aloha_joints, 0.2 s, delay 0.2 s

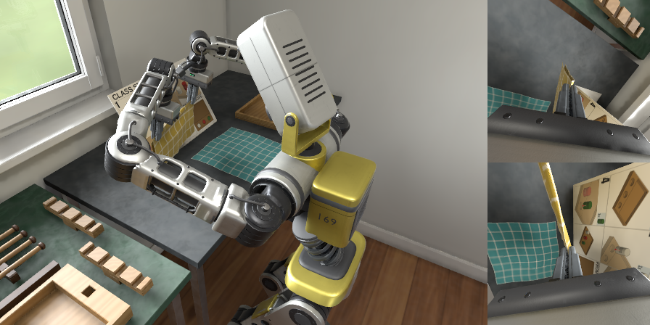R joints 112 33 -89 76 -81 96 -59, 541 -171 1114, 22 7 -97, 95 22 23, 3. L joints 115 20 -87 85 -81 101 -12, 481 68 1113, 22 6 -97, 95 23 23, 3. Torso joints 372. Base. Camera -200 670 1660, 42 -68 -60, -85 -53 0
[1.999, 0.355, -1.524, 1.476, -1.418, 1.758, -0.204, 0.02, 1.963, 0.577, -1.546, 1.335, -1.414, 1.668, -1.023, 0.03, 0.372, 0.000, 0.000, 0.000]

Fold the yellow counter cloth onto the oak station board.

[2.000, 0.342, -1.525, 1.461, -1.427, 1.757, -0.207, 0.04, 1.964, 0.578, -1.547, 1.324, -1.426, 1.663, -1.042, 0.04, 0.372, 0.000, 0.000, 0.000]
